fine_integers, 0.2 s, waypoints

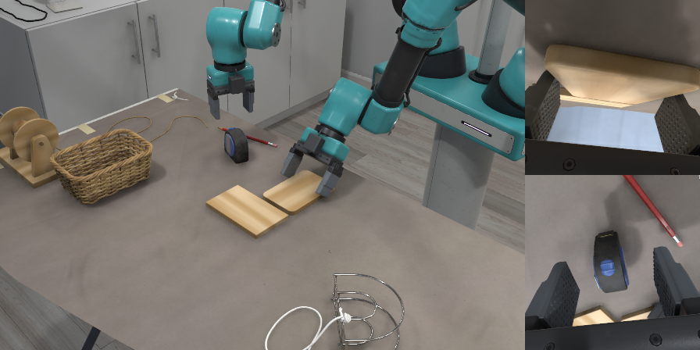R 649 -189 104, -1 0 -100, -98 18 1, 70. L 619 53 25, 64 11 -76, -17 99 0, 89. Camera 1272 836 709, -48 -69 -55, -82 57 0
64855,-18884,10418,20097,-24086,-80,7000,61880,5264,2473,-2056,24231,775,8903

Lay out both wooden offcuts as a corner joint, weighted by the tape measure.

65141,-18479,10118,20200,-23999,-80,7000,61887,5276,2469,-2059,24230,773,7600
